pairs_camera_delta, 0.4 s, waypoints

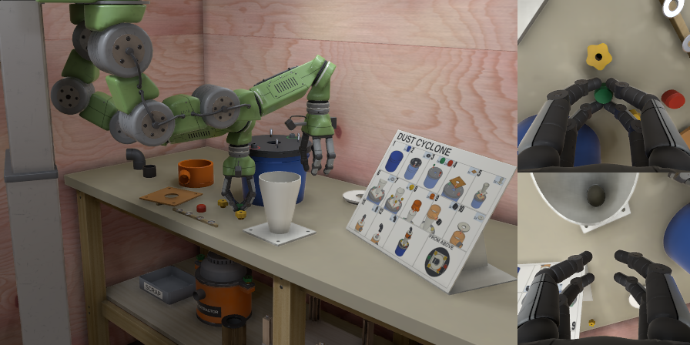R 155 -13 1665, 0 96 27, -35 -25 90, 29, tips 18 -23 146, 18 23 147, -18 23 147, -18 -22 147. L -57 94 1806, 0 96 26, -100 -1 2, 5, tips 18 10 147, 18 -11 147, -18 -8 148, -18 7 147. Base. Camera 594, 0 -96 -27

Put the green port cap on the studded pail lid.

R: position x=+0 y=+0 z=-1 rotation rx=+0.0 ry=+0.5 rz=+0.2 grip=+1 thumb thumb_x=+0 thumb_y=+0 thumb_z=+0 index index_x=+0 index_y=+0 index_z=+0 middle middle_x=+0 middle_y=+0 middle_z=+0 ring ring_x=+0 ring_y=+0 ring_z=+0 | L: position x=+8 y=-51 z=-27 rotation rx=-0.8 ry=-0.7 rz=-1.8 grip=-5 thumb thumb_x=+0 thumb_y=-8 thumb_z=-4 index index_x=+0 index_y=+11 index_z=-5 middle middle_x=+0 middle_y=+10 middle_z=-5 ring ring_x=+0 ring_y=-9 ring_z=-5 | base forward=+0 left=+0 turn_left=+0.0
